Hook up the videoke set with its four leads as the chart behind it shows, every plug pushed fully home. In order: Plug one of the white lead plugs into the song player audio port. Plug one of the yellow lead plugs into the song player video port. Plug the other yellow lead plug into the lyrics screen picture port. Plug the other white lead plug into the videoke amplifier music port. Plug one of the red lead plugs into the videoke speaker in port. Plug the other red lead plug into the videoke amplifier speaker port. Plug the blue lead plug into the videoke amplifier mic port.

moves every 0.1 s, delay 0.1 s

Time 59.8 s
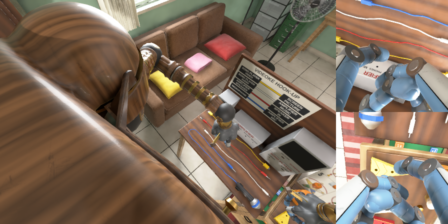C560 R647714237499600500600501498000t500520648i518500679m500477609r482500679e624623137 L582702321531595494405531492000t500480647i520500679m500524609r480500679e480615389 E551560

R498501509500518499500e508498510 Lt500492491
R498502508500517500500e508498510 Lt500492491
R498502508500516500500e508497509 Lt500492491
R498501508501515500500t500508491e507497508
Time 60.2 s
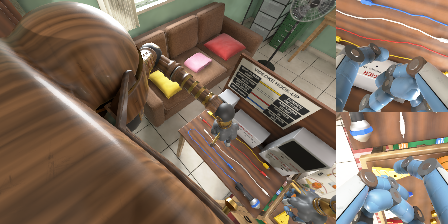C560 R647715240499600499595500470000t500520646i518500679m500476609r482500679e627622141 L582702321531595494405531492000t500480649i520500679m500524609r480500679e480615388 E551560

R498501506501514499500t500508492e506498507 Lt500492488
R498501505500512499500t500508492e506499508
R498500506500511500500e506499508
R499500505500511500500t500508488e505499508
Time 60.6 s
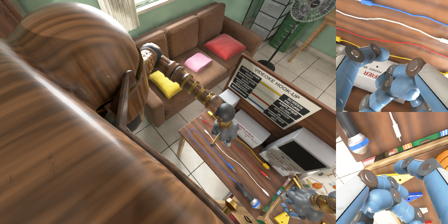C560 R647716244500600500586500449000t500520648i518500679m500477609r482500679e631621144 L582702321531595494405531492000t500480647i520500679m500523610r480500679e480615389 E551560

R499501504500509500500e505499507 Lt500492490
R498501504500508500500e504499506 Lt500492491
R498500503500507500500e503499505 Lt500492491
R498499502500505499500 Lt500492491
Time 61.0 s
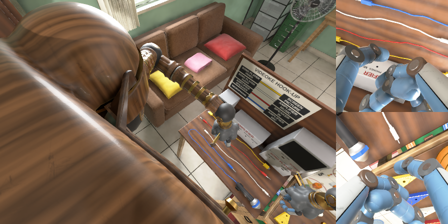C560 R647716246500600500577500437000t500520646i518500679m500476609r482500679e632620146 L582702321531595494405531492000t500480648i520500679m500524609r480500679e480615388 E551560

R499499502500503499500t500508491e502500503 Lt500492491
R499499501501502500500t500508492e503499503
Rt500508492 Lt500492488
R498500500
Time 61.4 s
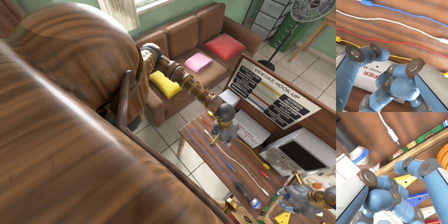C560 R647716247500600500574500433000t500520648i518500679m500476609r482500679e632620146 L582702321531595494405531492000t500480648i520500679m500523610r480500679e480615388 E551560

Rt500508488
R499499500
Lt500492490
Lt500492491
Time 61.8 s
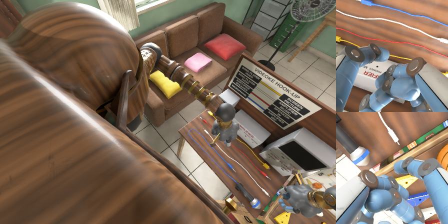C560 R647716247500600500574500433000t500520647i518500679m500477609r482500679e632620146 L582702321531595494405531492000t500480647i520500679m500524609r480500679e480615388 E551560

Lt500492491 E498500
Rt500508491 Lt500492491 E483500
Rt500508492 Lt500492491 E455500
Rt500508492 E421500
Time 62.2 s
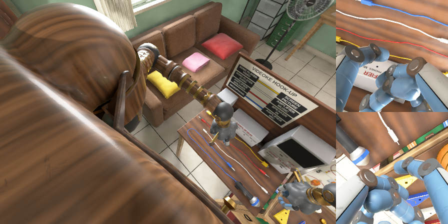C560 R646716252500600500577500436000t500520648i518500679m500476608r482500679e636620151 L579702324531595495406531488000t500480649i520500679m500524609r480500679e474615388 E549560

Lt500492488 E392500
Rt500508488 E374500
E371500
E384500
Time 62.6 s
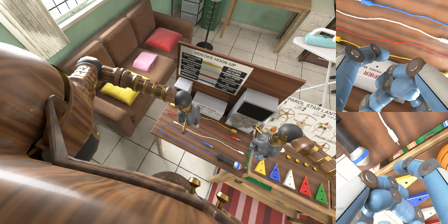C560 R622716316500600500597500477000t500520647i518500679m500477609r482500679e658620221 L530702349530595510421531447000t500480647i520500679m500523609r480500679e408615359 E522560

Lt500492490 E411500
Lt500492491 E446500
Rt500508491 Lt500492491
Rt500508492 Lt500492491
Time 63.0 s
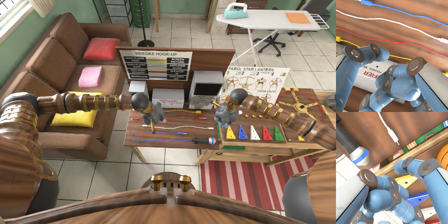C560 R585716354500600500599500514000t500520647i518500679m500476608r482500679e652620279 L486702352525595520445531422000t500480648i520500679m500524609r480500679e369615317 E501560

Rt500508492 Lt500492491
hold
Rt500508488 Lt500492488
hold
R499503499500501500500 L501502499500501499500
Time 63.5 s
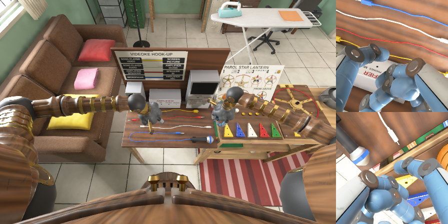C560 R582716356500600500599500516000t500520647i518500679m500477609r482500679e652620282 L484702352524595520447531421000t500480647i520500679m500523609r480500679e367615314 E500560

R499521503499505504500 L512513502498506495500
R499541508499509509500e486525492 L525524505496512491500
R499550511499511511500t500508491e483529490 L531530507495514490500t500492491
R500548510500511510500t500508492e482529490 L532531507494514489500t500492491
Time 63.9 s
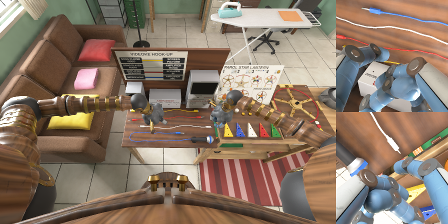C560 R582732359489599498599511504000t500520647i518500679m500476608r482500679e647629279 L494712354536593511439532428000t500480647i520500679m500524609r480500679e372618318 E500560

R500529505501507506500t500508492e488518493 L532530507493514489500t500492492
R499508500 L529527506494513490500
Rt500508488 L517516503497508493500
L505505500t500492488
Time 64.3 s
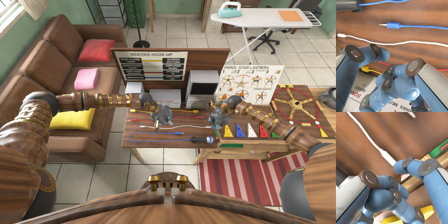C560 R581740360483599500599517498000t500520648i518500679m500477609r482500679e643634276 L505723355548588496431534436000t500480649i520500679m500523610r480500679e381620323 E500560

hold
L499499499
R499501500
R495510500t500508491 Lt500492490
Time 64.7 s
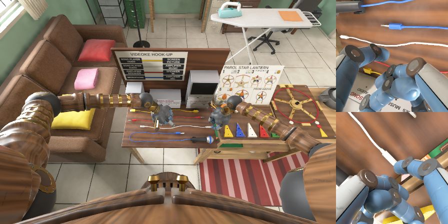C560 R581740361483599500599517499000t500520647i518500679m500476608r482500679e644634277 L506723356549587496432536436000t500480647i520500679m500524609r480500679e382621324 E500560

R491519499t500508492 Lt500492491
R492519498t500508492 Lt500492491
R496513499 Lt500492492
R498510499t500508489 Lt500492491
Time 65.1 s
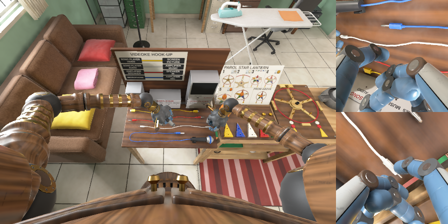C560 R579748360483599500599517499000t500520648i518500679m500477609r482500679e640638277 L506723356549587496432536436000t500480648i520500679m500523609r480500679e382621323 E500560

R499508499 Lt500492488
R499504499t500508489
hold
hold
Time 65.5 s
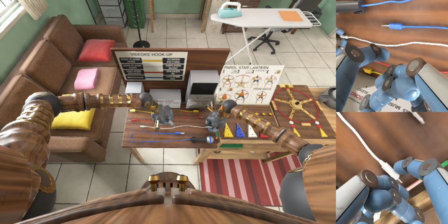C560 R578750360483599500599517499000t500520647i517500679m500476608r482500679e638639277 L506723356549587496432536436000t500480646i520500679m500524609r480500679e382621324 E500560

R500498499t500508491e501498504 Lt500492490
R500497499i499500499r501500499e502497504 Lt500492491
Rt500508491 Lt500492491
Lt500492492
Rt500508488i501500500
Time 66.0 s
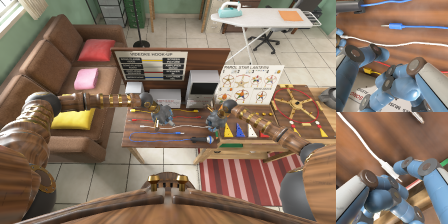C560 R579749360483599500599517499000t500520648i516500678m500477609r483500678e639638278 L506723356549587496432536436000t500480649i520500679m500524609r480500679e382620324 E500560

Ri501500501r499500501
Lt500492488
Ri491500499r509500499
Rr510500498
Rt500508491i489500497r511500497
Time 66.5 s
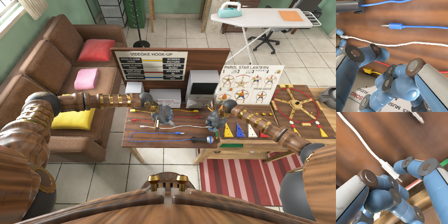C560 R579749360483599500599517499000t500520647i514500679m500476608r486500679e639638278 L506723356549587496432536436000t500480647i520500679m500523609r480500679e382620324 E500560

Rt500508491i492500496r508500496 Lt500492490
Rt500508492i487500493r513500493 Lt500492491
Ri484500490r516500490 Lt500492491
Rt500508488i484500490r516500490 Lt500492492
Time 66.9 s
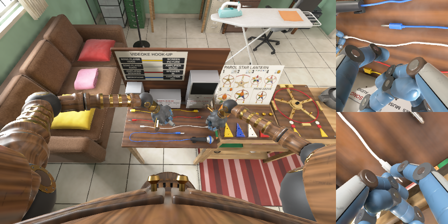C560 R579749360483599500599517499000t500520648i509500677m500476609r491500677e639638278 L506723356549587496432536436000t500480648i520500679m500524609r480500679e382620324 E500560

Rt500508488i484500489r517501489 Lt500492491
Ri483501489 Lt500492488
Lt500492489
Lt500492488
hold
Lt500492490
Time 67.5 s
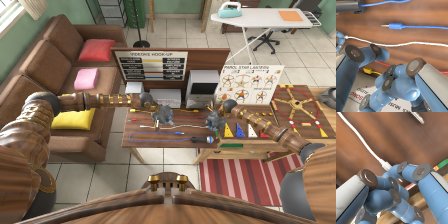C560 R579749360483599500599517499000t500520647i508500677m500476608r492500677e639638278 L506723356549587496432536436000t500480647i520500679m500524609r480500679e382620324 E500560

R497500499 Lt500492491
R490500499 Lt500492491
R482500499 Lt500492492
R478500499 Lt500492491
R480500499 Lt500492488
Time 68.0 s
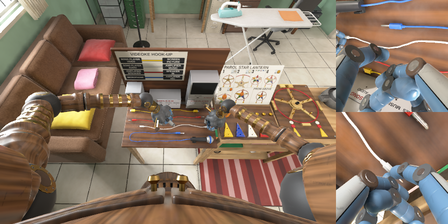C560 R574749361483599500599517498000t500520646i508501677m500476608r492501677e637640279 L506723356549587496432536436000t500480649i520500679m500523609r480500679e382620324 E500560

R488499499 Lt500492489
Lt500492488
hold
Lt500492490
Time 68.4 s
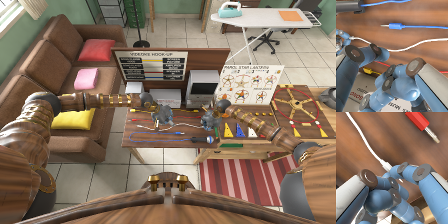C560 R570749360484599500599516499000t500520647i508501677m500476608r492501677e636641280 L506723356549587496432536436000t500480647i520500679m500524609r480500679e382620323 E500560

Rt500508492i508500501r492500501 Lt500492491
hold
Rt500508489i508500501 Lt500492492
Ri509500501r491500501 Lt500492491
